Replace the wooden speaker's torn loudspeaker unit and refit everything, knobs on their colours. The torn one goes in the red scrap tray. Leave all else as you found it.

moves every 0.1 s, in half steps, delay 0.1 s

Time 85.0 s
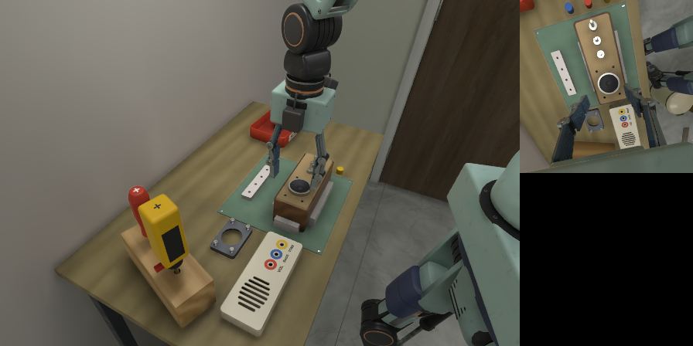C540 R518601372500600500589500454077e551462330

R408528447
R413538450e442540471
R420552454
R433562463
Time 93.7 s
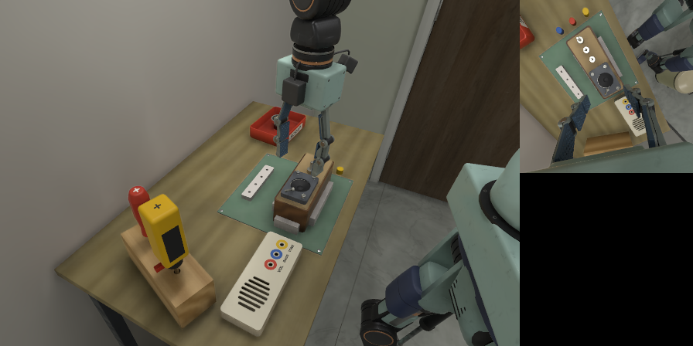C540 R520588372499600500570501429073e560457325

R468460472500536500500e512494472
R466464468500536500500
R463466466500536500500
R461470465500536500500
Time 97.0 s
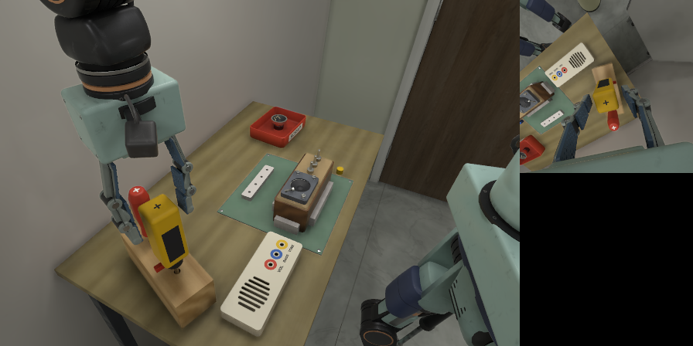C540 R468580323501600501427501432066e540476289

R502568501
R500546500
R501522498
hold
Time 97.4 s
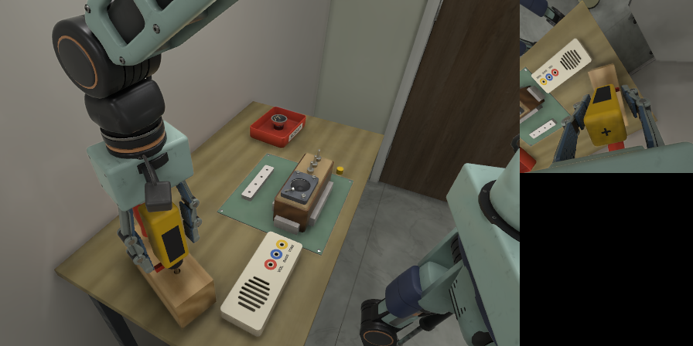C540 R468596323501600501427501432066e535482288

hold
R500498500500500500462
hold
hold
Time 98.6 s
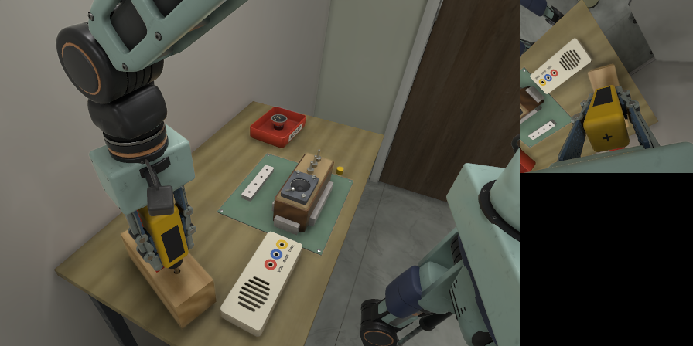C540 R468595323501600501426501432041e535482288

R500412500500498500500e533466508
R501418503499488502500e530466513
R502430504500476500500
R505440503498468499500
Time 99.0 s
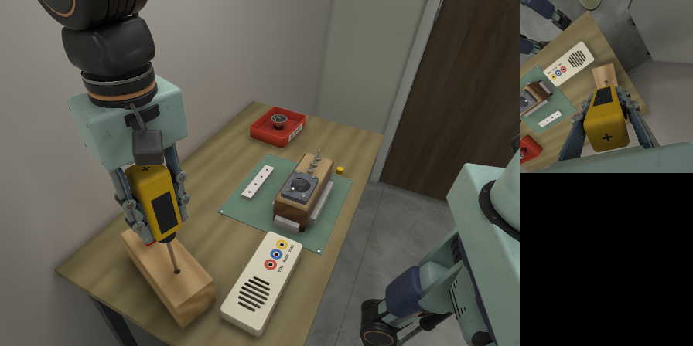C540 R468576323500600501431501428041e543473290

R506442506498464499500
R511446512500464500500
R516452515500466500500
R523458523500464500500
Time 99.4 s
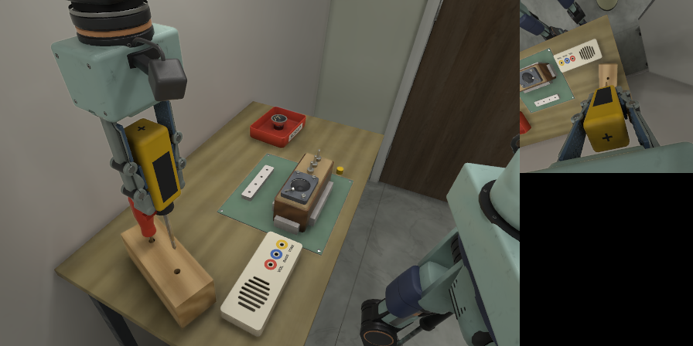C540 R469565325500600501450501414041e547469294

R531466530500464500500
R536478536498466499500
R538490537499466497500
R540500538501464498500
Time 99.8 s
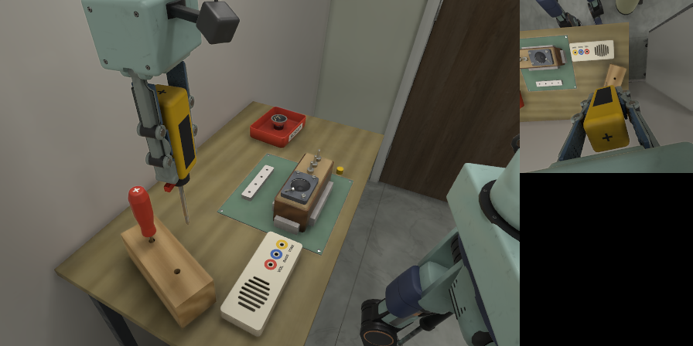C540 R476558331500600500474500403041e554462300

R540504538500466500500e524484521
R541506539500466500500
R540506538500466500500
R540504538500464500500
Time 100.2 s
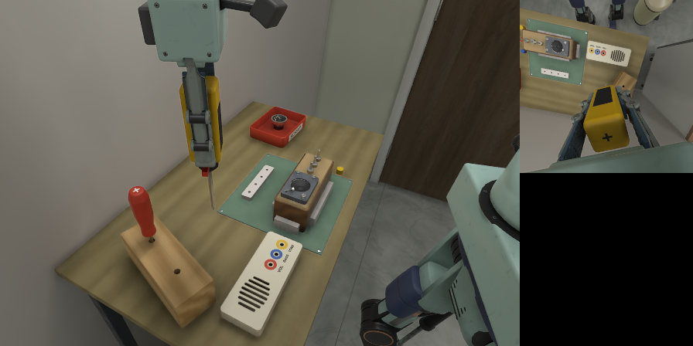C540 R484559339500600500501500400041e559458306

R540504538500464500500
R538504540500466500500
R538504540499466497500
R540506538499464497500
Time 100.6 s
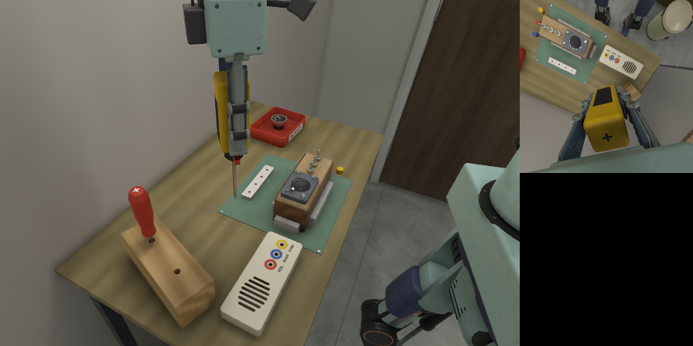C540 R493561348499600500527501404041e565455312

R540506538500464500500
R540504538500466500500
R541504539500466500500
R538506540500464500500
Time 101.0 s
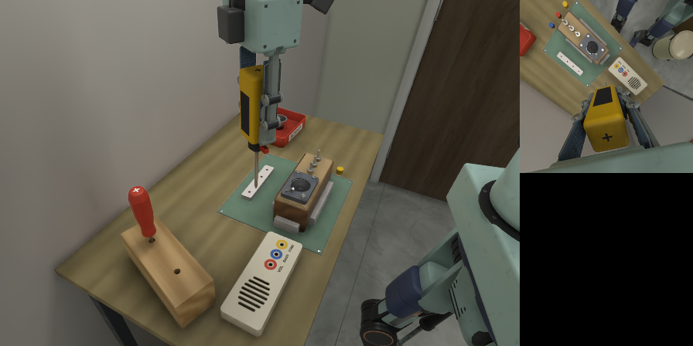C540 R503562358500600500555500416041e571453318

R538508540500464500500
R540512538501464498500
R536516536500464500500
R532526531500466500500
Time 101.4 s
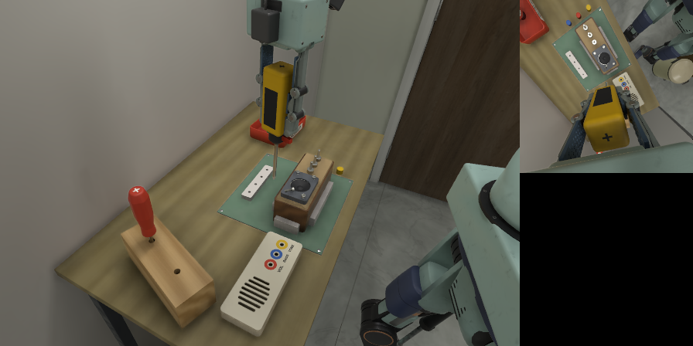C540 R510564365500600500573500432041e573452321

R527534525500468500500
R516534515501476498500
R506526506500484500500
R500512500
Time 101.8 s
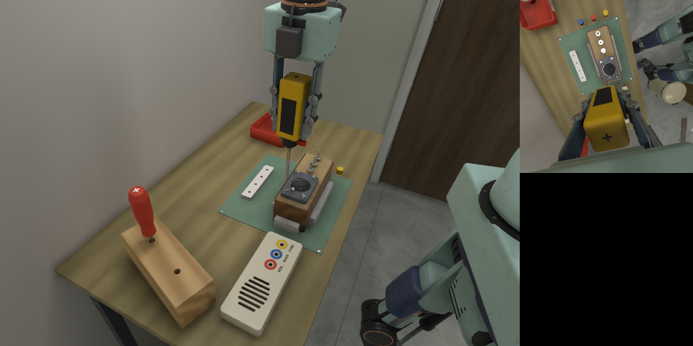C540 R516572371500600500588500452041e570453323

hold
hold
hold
R500500500
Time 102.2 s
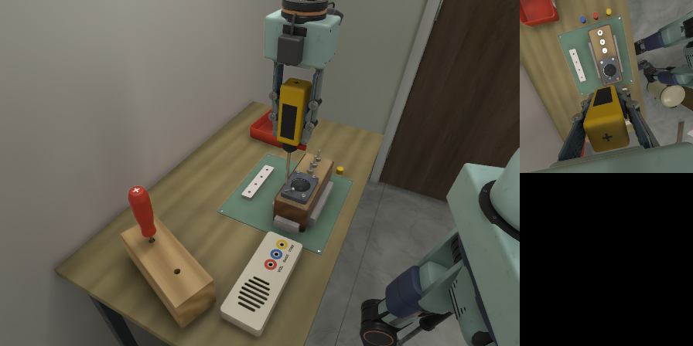C540 R516573371500600500588500453041e570453323

R501502498e493502493
R501508498e490502493
R502514497
R503520499
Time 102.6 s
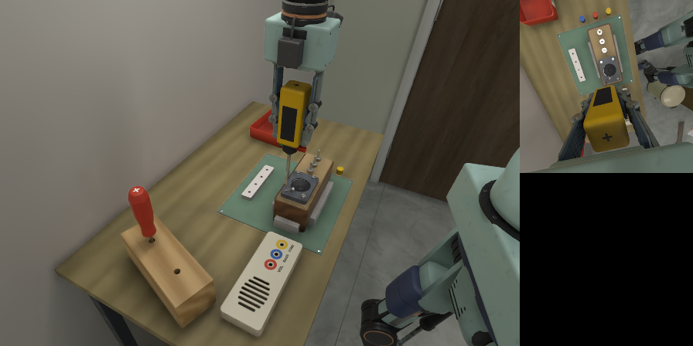C540 R516575370500600500588500453041e568454322

R500516500
hold
R500500500501500498500
hold
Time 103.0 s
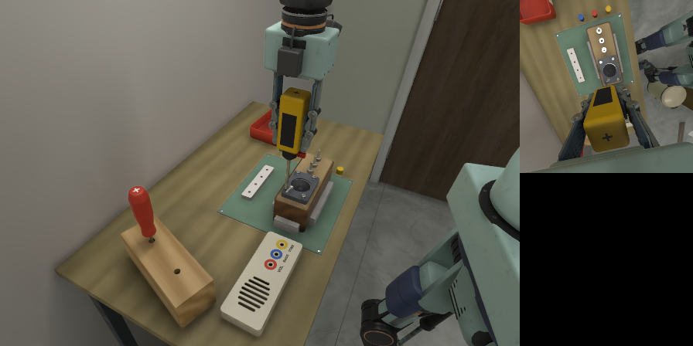C540 R516577370499600500588500453041e567454322

hold
R502506501
R502510501
R502512501
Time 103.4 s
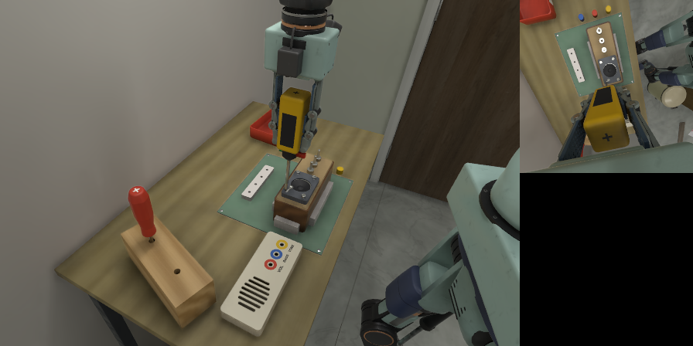C540 R516577370499600500588500453041e567454322

hold
hold
R500512500
hold
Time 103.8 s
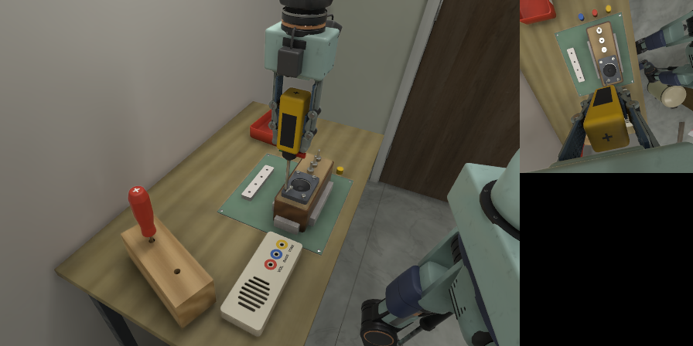C540 R516577370499600500588500453041e566454322

R500512500
R503514499
hold
hold
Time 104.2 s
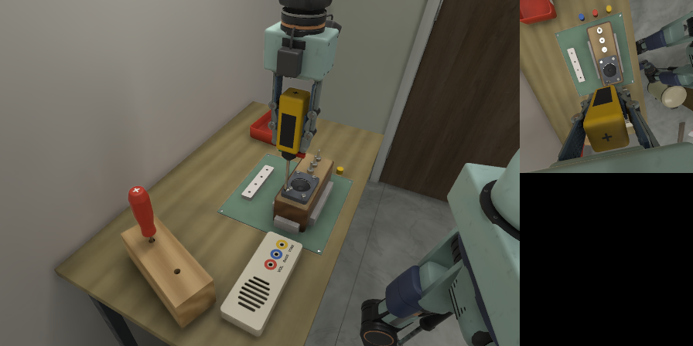C540 R516577370499600500589501454041e566454322

R502514501
hold
hold
R503516499
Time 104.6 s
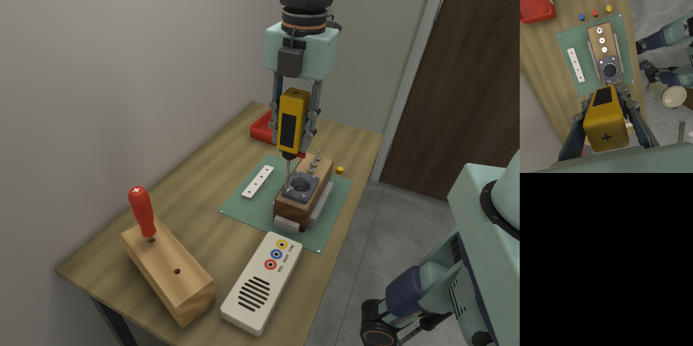C540 R516577370499600500589501454041e566454322

hold
hold
R501518498
hold
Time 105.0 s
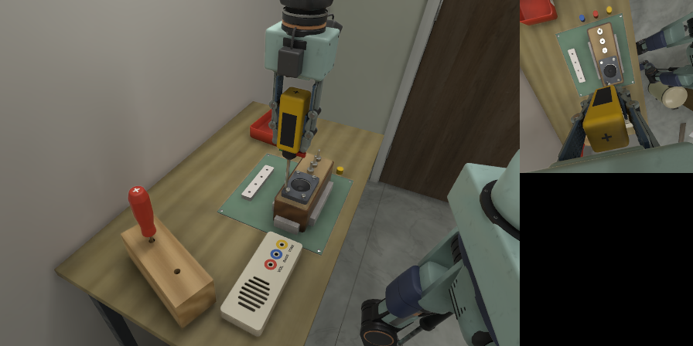C540 R516577371499600501589501454041e567454322

hold
hold
hold
R502518497
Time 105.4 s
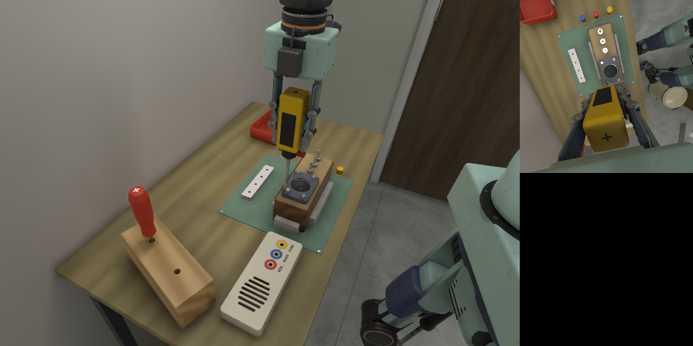C540 R516577371499600501589501454041e566454322

hold
hold
hold
hold
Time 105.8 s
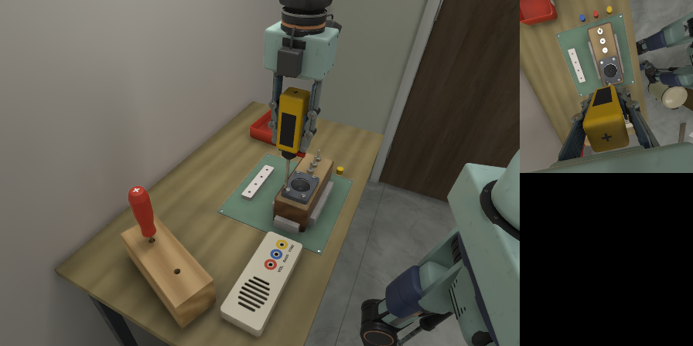C540 R516577371499600501589501454041e566454322

hold
hold
hold
hold
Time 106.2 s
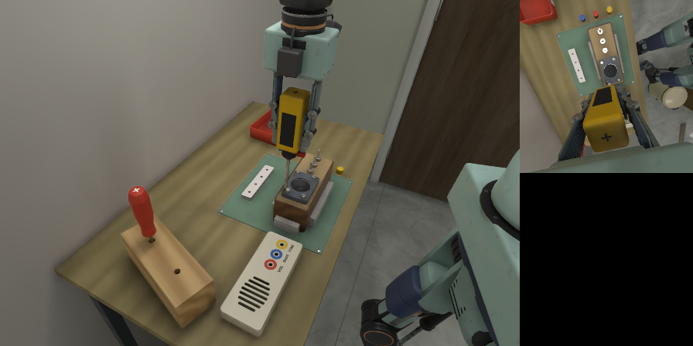C540 R516577371499600501589501454041e566454322

hold
hold
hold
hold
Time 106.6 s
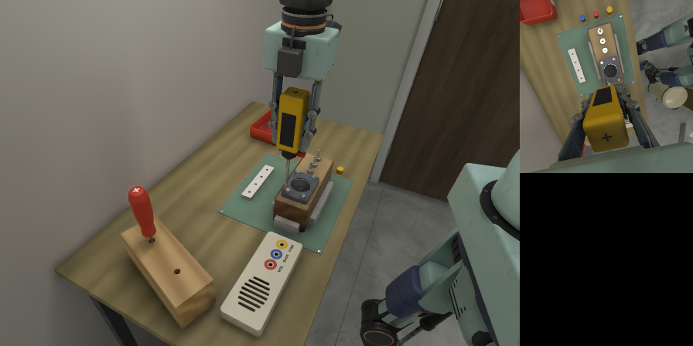C540 R516577371499600501589501454041e566454322

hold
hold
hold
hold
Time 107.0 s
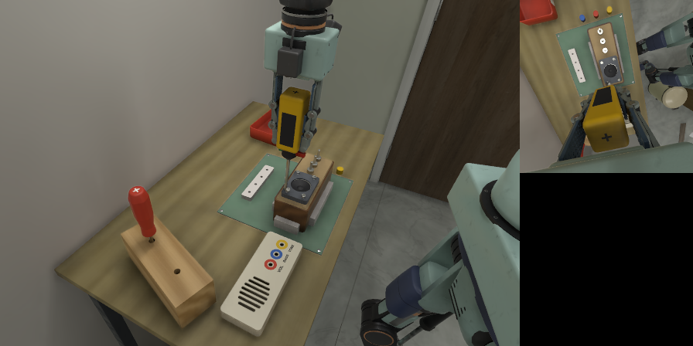C540 R516577371499600501589501454041e566454322

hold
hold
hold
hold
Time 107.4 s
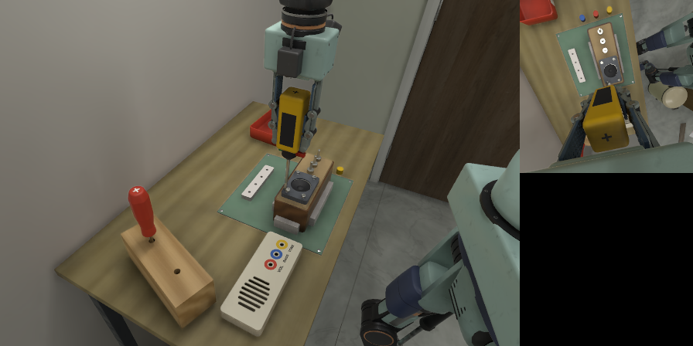C540 R516577371499600501589501454041e566454322

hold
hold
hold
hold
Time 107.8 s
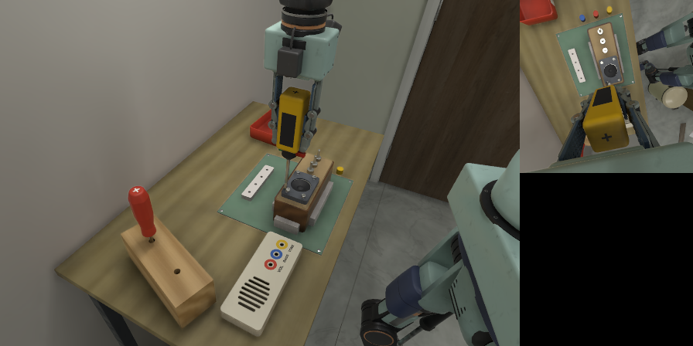C540 R516577371499600501589501454041e566454322

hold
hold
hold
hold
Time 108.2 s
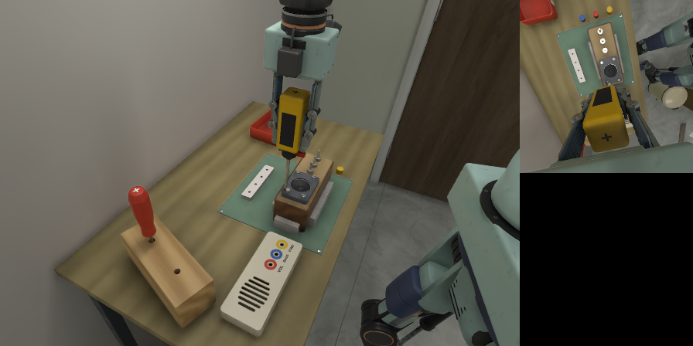C540 R516577371499600501589501454041e566454322

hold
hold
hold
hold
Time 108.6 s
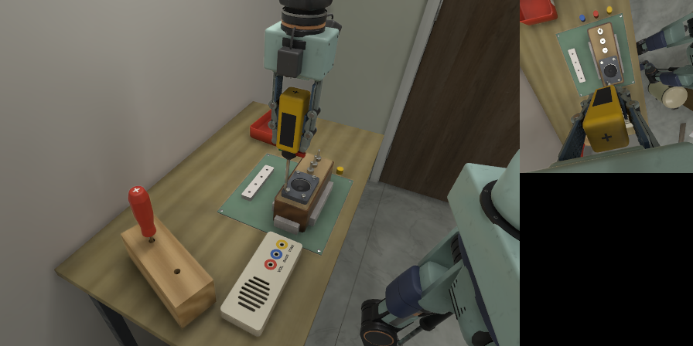C540 R516577371499600501589501454041e566454322

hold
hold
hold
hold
